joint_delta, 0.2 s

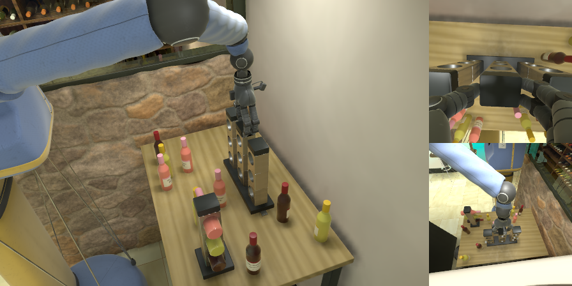R joints 107 25 -123 93 -64 13 -112, 835 -135 309, 2 0 -100, -2 -100 0, 62, tips 0 -43 176, 15 41 178, -15 41 178. Torso joints 920. Base. Camera 465 -1070 1010, 20 77 -61, 95 -31 -8

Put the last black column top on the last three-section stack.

R494499498497503497499485t500521496i500484497m500483497 B500500500
